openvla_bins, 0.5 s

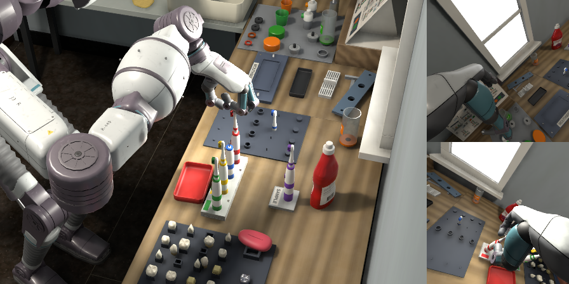R 39 -73 1704, 1 73 69, 91 27 -30, 11, tips 24 36 133, 26 81 136, 9 54 91. L 254 -501 1921, 2 73 68, -83 -37 41, 119, tips 21 13 152, 30 -130 154, 6 -130 154. Camera 1269, -2 -73 -68

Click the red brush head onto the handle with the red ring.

129 137 135 128 128 128 23 128 128 128 128 128 128 128 128 129 128 128 128 128 128 128 255 128 128 128 128 128 128 128 128 128
